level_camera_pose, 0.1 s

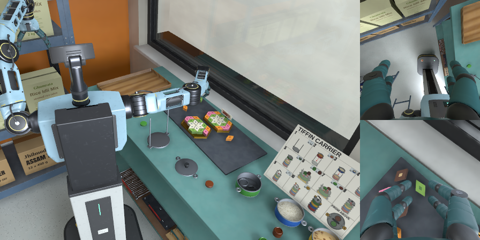R 213 1010 1551, 9 91 40, 97 1 -24, 32, tips 19 -24 131, 19 24 131, -19 25 131, -19 -24 131. L -657 645 1310, 0 100 0, 94 0 35, 112, tips 19 66 131, 19 -66 131, -19 -66 131, -19 66 131. Base. Camera 1083, 5 62 78, 100 -8 0
R553752638509591540597501476032t500500500i500500500m500500500r500500500 L336661578500600500594500535112t500500500i500500500m500500500r500500500 B500500500

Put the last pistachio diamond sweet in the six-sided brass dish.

R554753643513590542595500470032 L336661577500600500594500535112
